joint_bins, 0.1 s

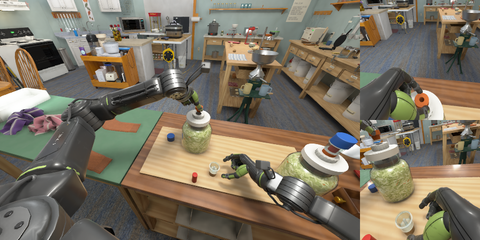R joints 54 47 -74 121 -144 41 -87, 441 -13 81, -6 71 -70, 100 9 0, 38, tips 15 10 124, 15 83 126, 6 44 74, -10 40 66, -21 39 59. L joints 82 46 -66 111 50 -83 106, 568 155 255, 32 -46 -83, -82 -57 0, 15, tips 15 -27 124, 15 -68 125, 6 -45 62, -10 -43 56, -22 -41 51. Torso joints 440. Base. Camera 102 35 560, 71 32 -63, 41 -91 0

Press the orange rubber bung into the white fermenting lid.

128 128 128 128 128 128 128 102 128 128 128 128 128 128 128 128 128 128 128 128 128 128 128 127 128 127 129 126 128 128 1 128 128 128 128 128 128 128 128 128 128 128 128 128 128 128 128 128 128 128
